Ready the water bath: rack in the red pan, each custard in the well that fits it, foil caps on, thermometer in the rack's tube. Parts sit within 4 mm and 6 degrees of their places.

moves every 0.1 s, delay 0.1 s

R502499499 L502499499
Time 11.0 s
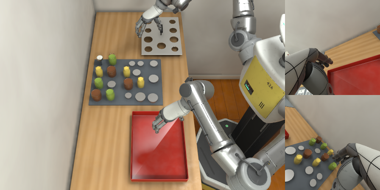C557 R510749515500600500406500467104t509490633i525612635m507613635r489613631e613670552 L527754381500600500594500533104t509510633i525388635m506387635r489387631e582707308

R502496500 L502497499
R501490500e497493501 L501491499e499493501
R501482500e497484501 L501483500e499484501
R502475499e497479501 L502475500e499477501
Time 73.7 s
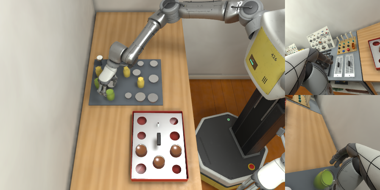C557 R454795454500600500433500426063t512511634i526590636m507590635r489544571e537723527 L593728310500600500586500551104t509510633i525388635m506387635r489387631e699659306

hold
R501506501t501504500i500498500m500496500
R500512502t501505500i500496499m500495500
R500515502t501505500m500495500
R500511501t501504500i500495500m500495500
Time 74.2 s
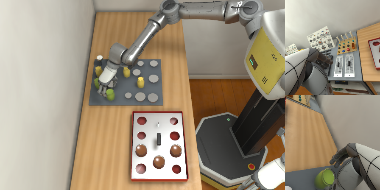C557 R454798454500600501433501426057t513514634i526588636m507587635r489544571e537724526 L594728310500600500586500551104t509510633i525388635m506387635r489387631e700659306

R501506501t501504500i500495500m500495500
Rt501504500i500495500m500495500
Rt501504500i500495500m500495500
Rt501503500i500496500m500495500
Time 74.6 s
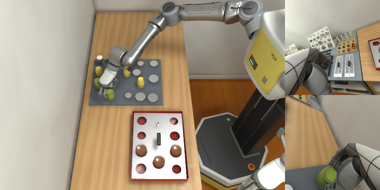C557 R454802454500600500433500426046t513519634i526582635m507581635r489544571e538726525 L593728310500600500586500551104t509510633i525388635m506387635r489387631e700659306

Rt501503500i500496500m500495500
Rt501504500i500495500m500500499
Rt500499500
Rt500501500i500501500m500498500
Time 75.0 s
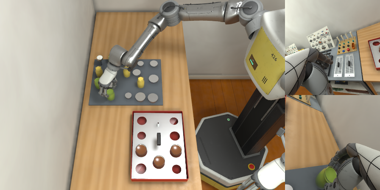C557 R454801454500600500433500426040t514522634i526577635m507577636r489544571e538726525 L593728310500600500586500551104t509510633i525388635m506387635r489387631e700659306

Rt501509498i499497499m500494499r500500499
Rt501518497i499493499m500491498r500500497
Rt502522495i499490498m500489497
R501498501t502521495i499490498r500500497
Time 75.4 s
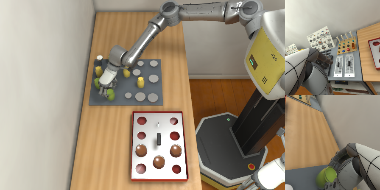C557 R454801454500600501433500426038t514523634i525576635m507577635r489544570e538726525 L594728310500600500586500551104t509510633i525388635m506387635r489387631e699659306

R501492500t502522495i499489497m500488496r500500497
R502483499t502521495r500500497
R505473491t502521495r500500497
R509467482t502522495i498490498r500501497
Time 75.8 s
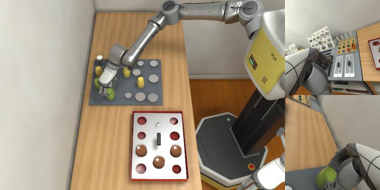C557 R454798454500600501432500426037t514523634i526575635m507576635r489544566e537725526 L593728310500600500586500551104t509510633i525388635m506387635r489387631e699659306

R515468468499499500500t502522495r500501497
R518474458499498500500t502522495r500501497e492489485
R520481452500497500500t502522495
R521486450500497500500t502522495r500501498
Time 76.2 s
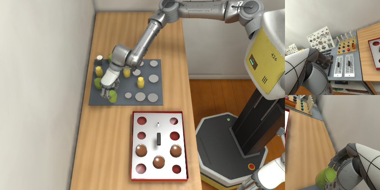C557 R459787442500600500433500425037t514523634i526576635m507576635r489545562e536720524 L594728310500600500586500551104t509510633i525388635m506387635r489387631e700659307

R523490449500497499500t502522495
R523492449500497499500t502522495r500501499
R523493449500496500500t502522495
R523496449499496501500t502522495e494504464
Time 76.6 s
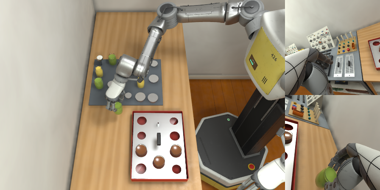C557 R469783418501600500437501422037t514523634i526576635m507576635r489546560e533720513 L593728310500600500586500551104t509510633i525388635m506387635r489387631e699659306

R522497449499496500500t502522495e496503463
R522498449499497500500t502522495e497504460
R522498449500497500500t502522495e499504458
R522498449500496501500t502522495e501503458
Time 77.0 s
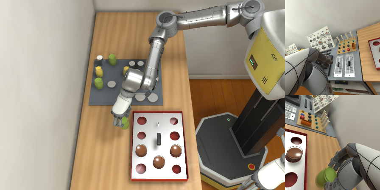C557 R478782396501600500441500419037t514523634i526576635m507576635r489546560e531722499 L593728310500600500586500551104t509510633i525388635m506387635r489387631e699659306

R522498449500496501500t502522495e503503456
R523499449499497500500t502522495e505503455
R522499449499497500500t502522495e507502452
R522501450t502522495e510502452
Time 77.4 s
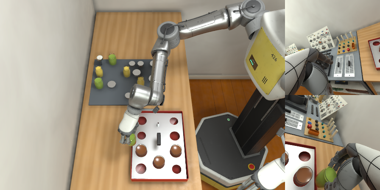C557 R486782375501600500445501416037t514523634i526576635m507576635r489546560e532723481 L594728310500600500586500551104t509510633i525388635m506387635r489387631e699659306

R522502451500497501500t502522495m499488496
R521505454t502522495
R517508462499498501500t502522495
R513512472t502522495
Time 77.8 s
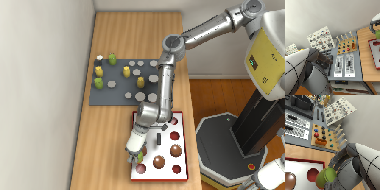C557 R495784354501600501448501414037t514523634i525576635m507576635r489546560e537723461 L594728309500600500586500551104t509510633i525388635m506387635r489387631e699659306

R507514486t502522495
R503514497t502522495
R501508502t501521495
Rt501522495
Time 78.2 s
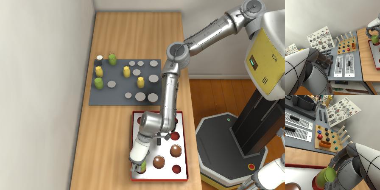C557 R497790348500600500449500414037t514523634i525576635m507576635r489546560e541727453 L594728310500600500586500551104t509510633i525388635m506387635r489387631e699659306

Rt501522495
Rt501522495
Rt501522495
Rt501522495
Rt501522495
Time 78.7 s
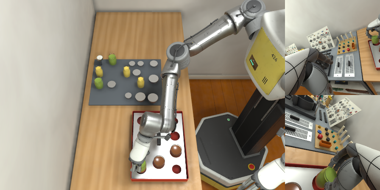C557 R497791348500600500449500414037t514523634i525576635m507576635r489546560e541728453 L594728309500600500586500551104t509510633i525388635m506387635r489387631e699659306

R501498503t501522495
Rt501522495
Rt501522495
Rt501522495i499490498
Rt501522495
R501501502t501521495
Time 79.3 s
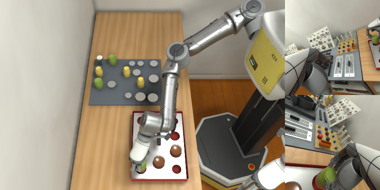C557 R497791349500600500449500414037t514523634i526576635m507576635r489546560e541728453 L594728310500600500586500551104t509510633i525388635m506387635r489387631e699659306

R501505502t501521495
R501508502t501521495
R501510502t501522495
R501510501t501522495
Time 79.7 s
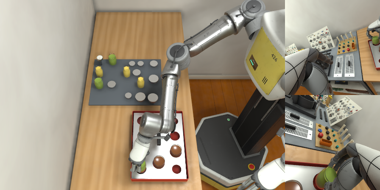C557 R497794349500600500449500414037t514523634i526576635m507576635r489546560e542729453 L594728310500600500586500551104t509510633i525388635m506387635r489387631e699659306

R501509501t501521495
R501510501t501521495
R502513502t501521495
R502513502t501521495
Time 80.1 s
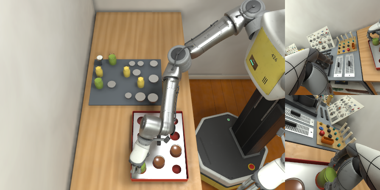C557 R497798349500600500449500414037t514523634i526576635m507576635r489546560e543732452 L594728310500600500586500551104t509510633i525388635m506387635r489387631e699659306

R502509501t501521495
R501504501t501521495e503499493
Rt501521495
R501499502t501521495
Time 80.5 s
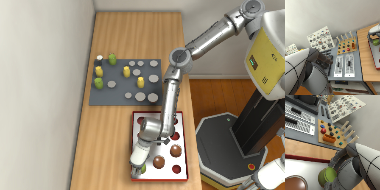C557 R497802349500600500449500414037t514523634i526576635m507576635r489546560e545734451 L594728310500600500586500551104t509510633i525388635m506387635r489387631e699659306

Rt501521495
Rt500521495
Rt500511498i499495499m500494498
Rt500499500i500499500m500499500
Ri500501500m500501500
hold
Rt500501500i500501500m500501500
R501498501t500499500i500501500m500501500
Rt499496500i500506500m500505500r500500501
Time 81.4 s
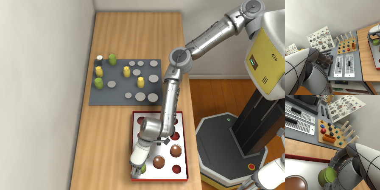C557 R497803349500600500449500414041t514521634i526577636m507578635r489546560e545733451 L594728310500600500586500551104t509510633i525388635m506387635r489387631e699659306

Rt499492500i500509500m500508500r500498505
R501493502t499491500i500511500m500510500r500499506
R502484502t499494500i500507500r500499506
R498477508t500498500r500499506
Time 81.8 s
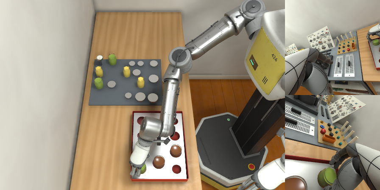C557 R497801349500600500449500414059t512513634i526588636m507587635r489545565e545733451 L594728309500600500586500551104t509510633i525388635m506387635r489387631e699659306

R493475520500501500500
R485478534500503500500r500499503
R480483545500504499500
R476488551500505499500e484492542
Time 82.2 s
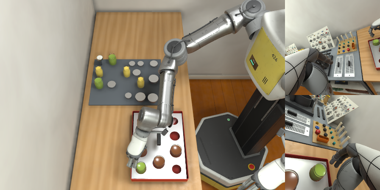C557 R493792358499600500446499416062t512512634i526590636m507589635r489543571e539729460 L594728310500600500586500551104t509510633i525388635m506387635r489387631e699659306

R475491554501506499500
R475493554501506500500
R476495554500506500500
R476497554500507499500
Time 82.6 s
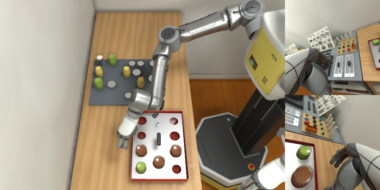C557 R482789379499600500440499420062t512512634i526590636m507589635r489543571e533727478 L594728310500600500586500551104t509510633i525388635m506387635r489387631e699659306

R476497554500507499500e496495536
R476498554500507499500e498493536
R475498554500507500500
R476498553500508500500
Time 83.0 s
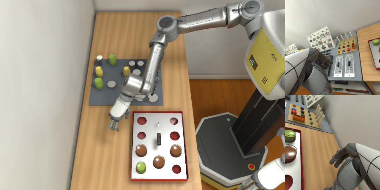C557 R473788398500600500433500426062t512512634i526590636m507589635r489543571e532725496 L594728310500600500586500551104t509510633i525388635m506387635r489387631e700659306

R475499553501508500500
R476500553501508500500
R476499553500507500500
R475500554500507500500e504495524
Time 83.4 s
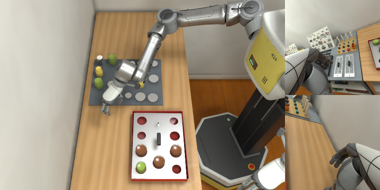C557 R462788422500600500424500435062t512512634i526590636m507589635r489543571e533725509 L594728310500600500586500551104t509510633i525388635m506387635r489387631e700659307

R475501554500507500500e503492521
R476501552500507500500
R476501553500507500500
R476502553500507500500
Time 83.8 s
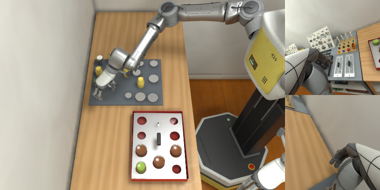C557 R451788444500600500418500442062t512512634i526590636m507589635r489543571e534722519 L594728310500600500586500551104t509510633i525388635m506387635r489387631e700659307

R476503553500506500500
R477505551500505500500
R478507549501504501500
R483510538501504501500
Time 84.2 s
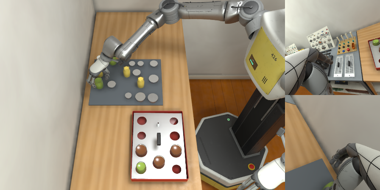C557 R441790465501600499414500449062t512512634i526590636m507589635r489543571e536722524 L594728310500600500586500551104t509510633i525388635m506387635r489387631e700659307

R490513524
R496511510
R499506503
hold
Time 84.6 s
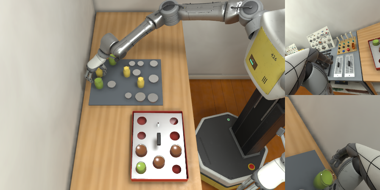C557 R437795474500600500413500451062t512512634i526590636m507589635r489543571e536724523 L593728310500600500586500551104t509510633i525388635m506387635r489387631e700659307

R502499501
hold
hold
hold
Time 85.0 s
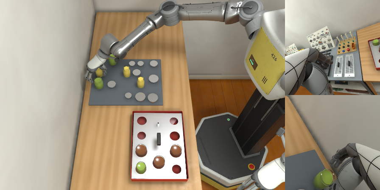C557 R437795474500600500413500451062t512512634i526590636m507589635r489543571e536724523 L594728310500600500586500551104t509510633i525388635m506387635r489387631e700659307

hold
R501500499e498498495
hold
hold
R502498500
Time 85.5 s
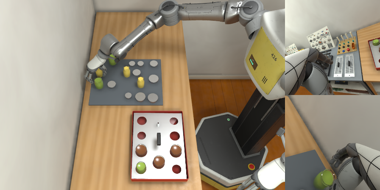C557 R437796474500600500413500451062t512512634i526590636m507589635r489543571e536724523 L593728310500600500586500551104t509510633i525388635m506387635r489387631e700659307

hold
R501500501t500502500i500498500m500498500
R501506502t501505500i500495500m500495500
R500512502m500495500
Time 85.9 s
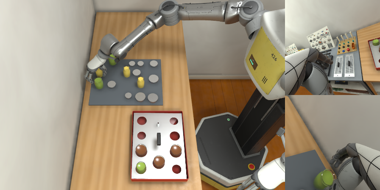C557 R437796474500600500413500451060t512513634i526589636m507588635r489543571e536724523 L594728310500600500586500551104t509510633i525388635m506387635r489387631e700659307

R501514502t501504500i500495500m500495500
R501511501t501504500i500495500m500495500
R502506501t501504500i500494500m500495500
Rt501504500i500494500m500495500
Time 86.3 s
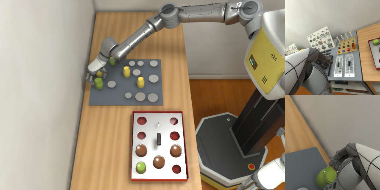C557 R436801474500600500413500451047t513519634i526582636m507581635r489543571e536727521 L593728310500600500586500551104t509510633i525388635m506387635r489387631e700659306

Rt501504500i500494500m500495500
Rt501504500i500494500m500498500
Rt500499500i500497500m500501500
Rt500508499i499496499m500496499r500500499
Rt501517497i499492498m500492498r500500497
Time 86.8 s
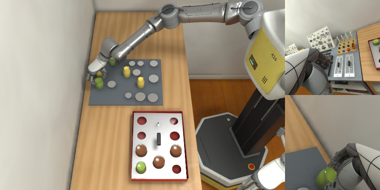C557 R437801474500600500413500451041t514521634i526576636m507578636r489543571e536727521 L594728310500600500586500551104t509510633i525388635m506387635r489387631e700659307

R501499501t501516497
Rt501517497i499491498m500492498r500500497
Rt501517497r500500497
Rt501517496m500491497r500500497
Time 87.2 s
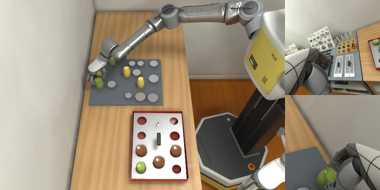C557 R436801474500600500413500451037t514523634i526575636m507576635r489543567e536727521 L594728310500600500586500551104t509510633i525388635m506387635r489387631e700659307

R501497500t501518496i498491498r500500497
R502491500t501518496i498490498r500501497
R504482499t501519496r500501497
R512473493500499500500t502520495m499490497r500501497
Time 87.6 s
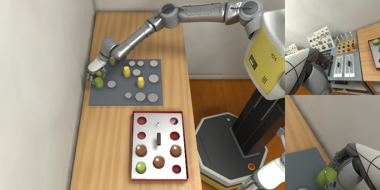C557 R437800474500600500413500451037t514523634i526575636m507576635r489544563e536727521 L593728310500600500586500551104t509510633i525388635m506387635r489387631e700659307

R521467486500498500500t502521495i499489497r500501498
R532470477499496500500t502523495i499488497m500489497r500501499
R540476470499495500500t502522495r500502499e505488519
R545483466500494499500t502523494
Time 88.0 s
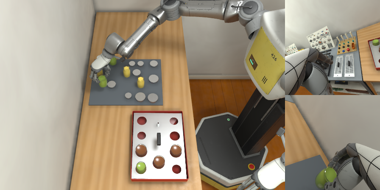C557 R444789468499600500414499449037t514523634i526575636m506576635r489545561e538721530 L594728310500600500586500551104t509510633i525388635m506387635r489387631e700659307

R546486464500494499500t502523494
R547491464500493499500t502523494m499489496
R547493464499492499500t502522494
R547494464499492499500t502522494
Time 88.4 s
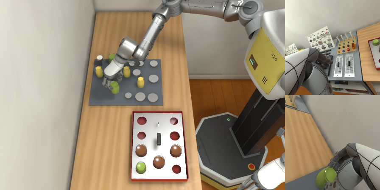C557 R462783454499600501418499442037t514523634i526575636m507576636r489547560e540719535 L593728310500600500586500551104t509510633i525388635m506387635r489387631e699659306

R547496464500492499500t502522494e498502495
R548497463500491499500t502523495
R547498463500491499500t502523495
R547499463500491499500t502522495
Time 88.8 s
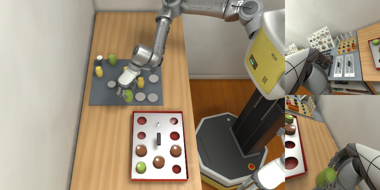C557 R483782437499600500427500432037t514523634i526575636m506576635r489547560e540721535 L594728310500600500586500551104t509510633i525388635m506387635r489387631e699659306

R547500464500491499500t502523494
R547500464499492499500t502523494
R547500464499492499500t502523495e494509480
R547500464500492499500t502523495i498488497e493508476
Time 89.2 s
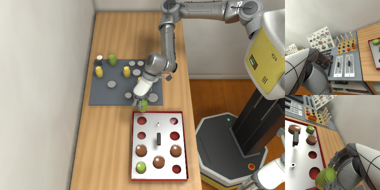C557 R500782423500600500434500425037t514523634i526575636m506576635r489547560e539725529 L593728310500600500586500551104t509510633i525388635m506387635r489387631e699659306

R547500465500492500500t502523495e494510473
R547501465500492500500t502523494e495513471
R547502465500493500500t501523494e496514468
R545504465500494499500t501523494e497515466
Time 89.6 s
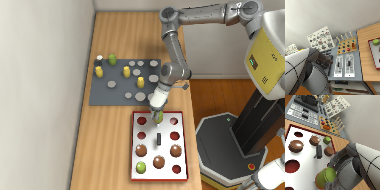C557 R521783406500600501444500417037t514523634i526575636m506576635r489547560e537730518 L594729310500600500586500551104t509510633i525388635m506387635r489387631e699659306

R543505467499494499500t501523494e499515465
R537508472499495500500t501523494e501515470
R529510479499497500500t501523494
R517512489500498500500t501523494
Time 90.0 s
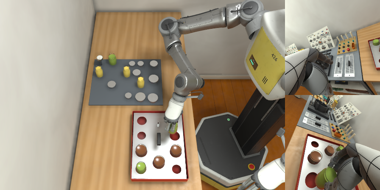C557 R537786393500600500450500413037t514523634i526575636m506576635r489547560e536736505 L594728309500600500586500551104t509510633i525388635m506387635r489387631e699659306

R508513497t501523494
R502508500t501523494
R501503501t501523495
Rt501523495
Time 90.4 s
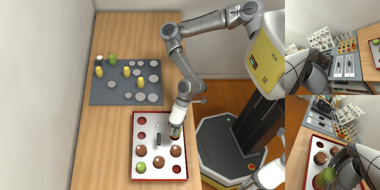C557 R540791391500600500451500413037t514523634i526575636m506576635r489547560e537740501 L593728310500600500586500551104t509510633i525388635m506387635r489387631e699659306

Rt501523494
Rt501523494
Rt501523494
R500498502t501523494
Rt501523494
R500498502t501523494
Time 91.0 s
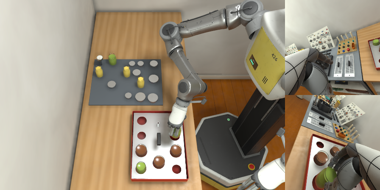C557 R540791391500600500451500413037t514523634i526575636m506576635r489547560e538740501 L594728310500600500586500551104t509510633i525388635m506387635r489387631e699659306

Rt501522494
Rt501522495
Rt501523495
R501501501t501523495
R501506500t501523494
R501510500t501523494
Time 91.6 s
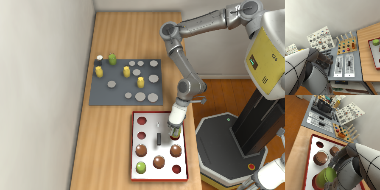C557 R540791391500600500451500413037t514523634i526575636m506576635r489547560e538740502 L594728310500600500586500551104t509510633i525388635m506387635r489387631e699659306

R501511501t501523494
R501511501t501523494
R501510501t501523494
R501511501t501523494
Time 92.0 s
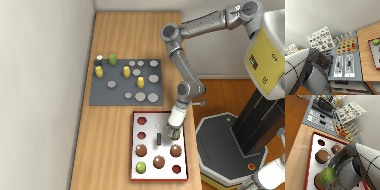C557 R540796391500600500451500413037t514523634i526575636m506576635r489547560e539744501 L594728310500600500586500551104t509510633i525388635m506387635r489387631e699659306

R500514502t501522495
R500513502t501522495
R501509501t500523494
R501505501t500523494
